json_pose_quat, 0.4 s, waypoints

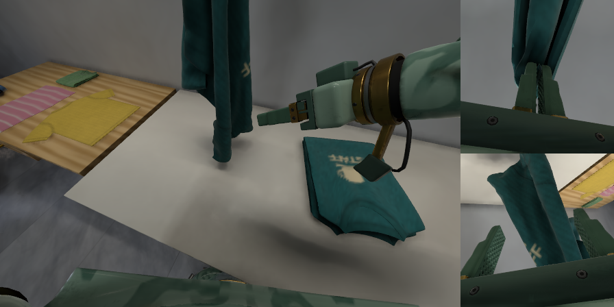R 408 -71 308, 54 54 -64, -59 79 18, 82. L 551 81 751, 74 -52 -43, 58 81 0, 5. Base. Camera 166 6 486, 62 5 -78, 8 -100 0
{"right": {"position": [0.408, -0.071, 0.308], "rotation": [0.368, -0.250, 0.871, 0.207], "gripper": 0.082}, "left": {"position": [0.551, 0.081, 0.751], "rotation": [0.509, 0.259, 0.805, -0.160], "gripper": 0.005}, "base": [0.000, 0.000, 0.000]}

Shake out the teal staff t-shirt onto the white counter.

{"right": {"position": [0.409, -0.070, 0.308], "rotation": [0.376, -0.258, 0.864, 0.214]}, "left": {"rotation": [0.509, 0.259, 0.805, -0.161], "gripper": 0.000}}
